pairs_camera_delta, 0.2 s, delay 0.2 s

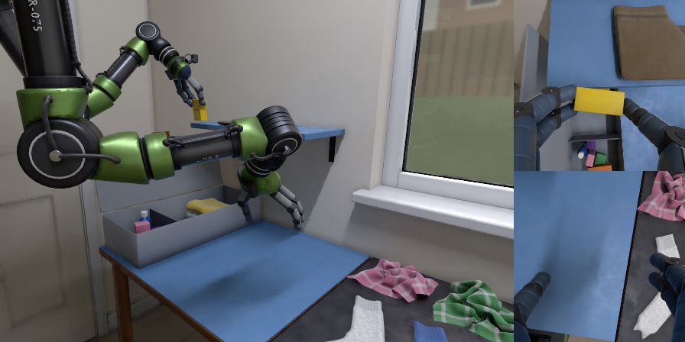R 36 109 737, 28 80 53, 89 0 -46, 109, tips 0 -64 145, 12 63 147, -12 63 146. L -199 -233 1064, 40 75 54, 65 18 -74, 44, tips 0 30 145, 12 -31 147, -12 -31 146. Base. Camera 467, 1 -98 -22

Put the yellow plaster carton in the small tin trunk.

R: position x=+54 y=+0 z=-9 rotation rx=-1.1 ry=-2.1 rz=-1.4 grip=+1 thumb thumb_x=+0 thumb_y=+0 thumb_z=+0 index index_x=+0 index_y=+1 index_z=+0 middle middle_x=+0 middle_y=+0 middle_z=+0 | L: position x=-32 y=+77 z=-45 rotation rx=+0.1 ry=+11.4 rz=+2.5 grip=-15 thumb thumb_x=+0 thumb_y=-12 thumb_z=-3 index index_x=+0 index_y=+11 index_z=-3 middle middle_x=+0 middle_y=+11 middle_z=-3 | base forward=+0 left=+0 turn_left=+0.0
